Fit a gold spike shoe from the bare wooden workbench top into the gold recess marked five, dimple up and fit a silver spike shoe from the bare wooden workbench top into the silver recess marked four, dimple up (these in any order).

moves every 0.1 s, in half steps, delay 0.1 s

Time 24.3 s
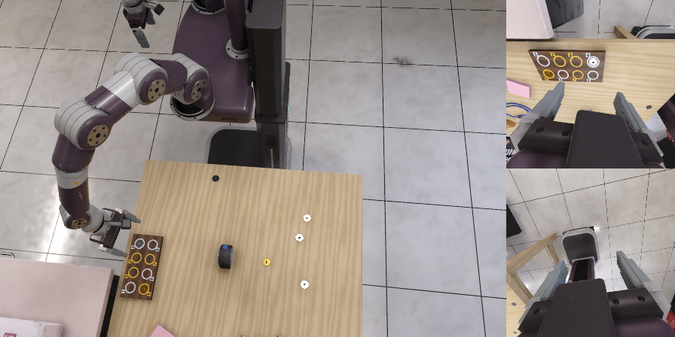C568 R393777495501600500511500599094e411653495 L392786312525596493529500596094e404676350

hold
hold
hold
hold
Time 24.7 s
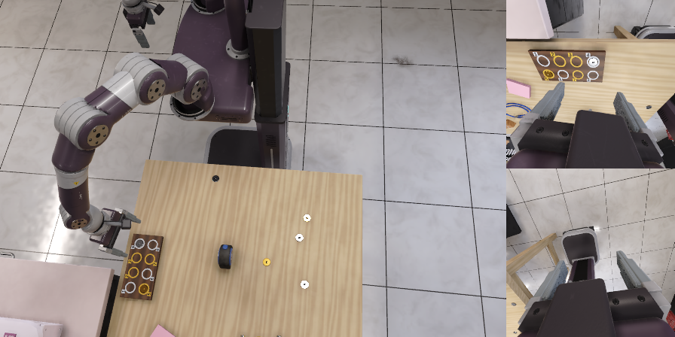C568 R393777495501600500511500599094e411653495 L392786312525596493529500596094e404676350

done
